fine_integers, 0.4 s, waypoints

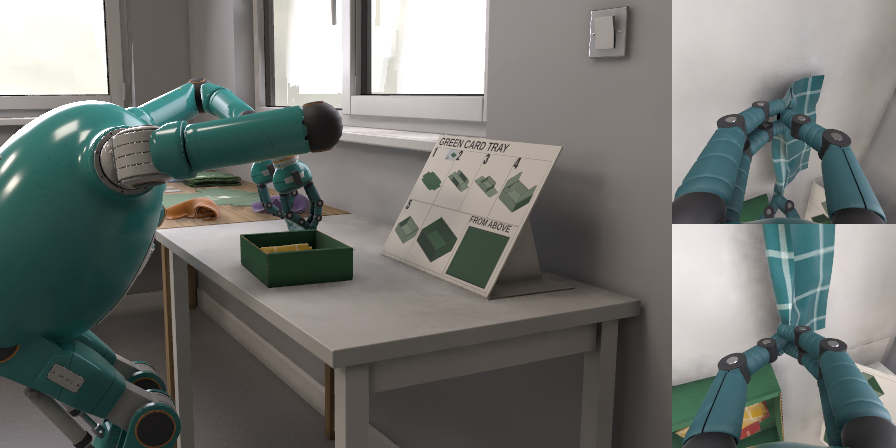R 492 -46 67, 33 0 -94, 94 0 33, 0, tips 0 -5 146, 12 1 145, -12 6 148. L 495 135 67, 36 0 -93, 93 -1 36, 0, tips 0 5 145, 12 -6 147, -12 -1 145. Base. Camera -93 -1705 365, 36 92 -17, 93 -37 -1
49245,-4609,6674,20364,20377,3491,0,0,-504,14557,1152,73,14500,-1151,573,14751,49459,13465,6662,20294,20135,3777,0,0,469,14469,1152,-639,14709,-1151,-128,14484,0,0,0

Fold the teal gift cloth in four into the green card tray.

47169,-4629,4878,19974,20081,4065,0,0,430,14042,1152,-314,14313,-1152,-378,14329,47492,13502,4855,19947,19785,4341,0,0,-339,14065,1152,151,14398,-1151,221,14308,-15,-22,0
